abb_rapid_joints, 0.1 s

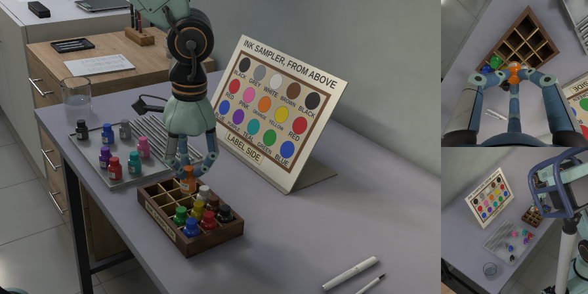R joints 0 36 97 0 39 -45, 507 -1 866, 0 0 -100, 71 70 0, 15, tips 0 -17 146, 13 7 146, -14 8 147. Torso joints 274. Base. Camera 479 -731 1343, 10 86 -51, 100 -9 4
MoveAbsJ [0.2,35.8,97.4,0.1,38.8,-44.7], vmax, fine, tool0;
g_MoveTo 15.1;
Set_thumb [0.0,-16.6,146.4];
Set_index [12.8,7.0,146.4];
Set_middle [-13.6,7.5,146.5];
Set_torso [273.6];
Set_base [0.0,0.0,0.0];

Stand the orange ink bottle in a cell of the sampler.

MoveAbsJ [0.0,36.4,97.2,-0.3,38.5,-44.5], vmax, fine, tool0;
g_MoveTo 0.2;
Set_thumb [0.0,-7.0,141.8];
Set_index [2.6,0.1,140.3];
Set_middle [-2.0,-0.1,140.0];
Set_base [-0.1,0.0,0.0];
